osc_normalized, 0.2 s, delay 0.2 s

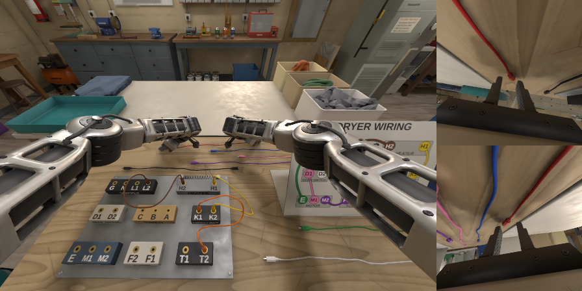R 637 -177 828, 42 -61 -67, 82 57 0, 31. L 591 248 827, 20 72 -67, -96 27 0, 30. Base. Head 0 45. Camera 121 0 1297, 71 0 -71, 0 -100 0

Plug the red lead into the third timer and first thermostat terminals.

[0.000, 0.001, -0.005, 0.000, 0.000, 0.000, 0.43, 0.001, -0.002, -0.003, 0.000, 0.000, 0.000, 0.45, 0.000, 0.000, 0.000, 0.000, 0.000]
